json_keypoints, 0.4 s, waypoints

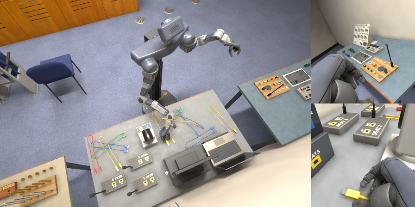R 507 -398 28, 60 -14 -79, -23 -97 0, 16, tips 15 25 125, 15 69 125, 7 44 74, -10 40 66, -22 39 59. L 411 470 431, 47 3 -88, -60 -72 -34, 17, tips 15 -24 124, 15 -69 125, 6 -44 74, -10 -40 66, -21 -39 59. Base. Camera 671 -679 1477, -32 28 -90, 67 74 0
{"right": {"points": [435.2, -381.4, 122.6, 511.2, -381.1, 28.1, 503.0, -415.8, 28.1], "thumb": [15.2, 25.5, 124.6], "index": [15.4, 68.6, 125.2], "middle": [6.6, 43.7, 74.1], "ring": [-9.6, 40.2, 65.9], "little": [-21.7, 39.5, 59.0]}, "left": {"points": [354.9, 466.8, 537.0, 399.8, 456.7, 424.6, 422.2, 483.3, 437.3], "thumb": [14.8, -24.3, 124.3], "index": [15.1, -69.2, 125.2], "middle": [6.4, -43.6, 74.0], "ring": [-9.8, -40.0, 65.9], "little": [-21.4, -39.0, 59.3]}, "base": [0.0, 0.0, 0.000]}

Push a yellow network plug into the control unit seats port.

{"right": {"points": [445.5, -384.0, 108.6, 521.7, -383.6, 14.2, 513.5, -418.1, 14.1], "thumb": [15.3, 25.5, 124.6], "index": [15.3, 68.4, 125.2], "middle": [6.6, 43.8, 74.3], "ring": [-10.4, 40.5, 65.6], "little": [-21.6, 39.5, 59.1]}, "left": {"points": [354.5, 466.3, 537.1, 399.3, 456.3, 424.7, 421.9, 483.2, 437.6], "thumb": [14.8, -24.0, 124.4], "index": [15.0, -69.5, 125.2], "middle": [6.3, -43.8, 73.8], "ring": [-9.9, -40.2, 65.8], "little": [-21.4, -39.4, 59.0]}, "base": [-0.1, -0.7, 0.000]}
